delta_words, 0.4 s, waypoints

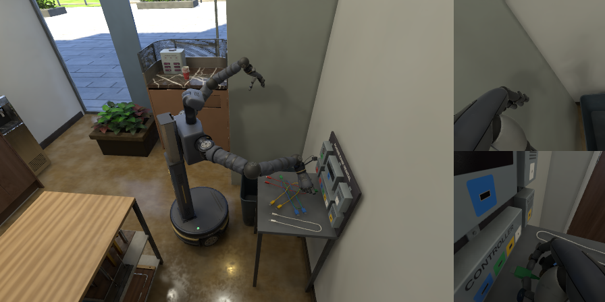R 489 1063 905, 52 85 -6, -11 0 -99, 5, tips 20 32 107, 21 59 109, 6 45 63, -10 43 56, -22 42 51. L 201 693 1606, 0 100 0, -90 0 -44, 96, tips 15 12 123, 21 -106 124, 4 -106 125, -13 -107 122, -28 -104 102. Base. Camera 1142, -2 63 78, 100 3 0

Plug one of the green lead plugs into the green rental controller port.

R right 27 up 2 near 6 tipnear 3 close 5t501512494i500486492m500500500r500500500l501499501 B500500500
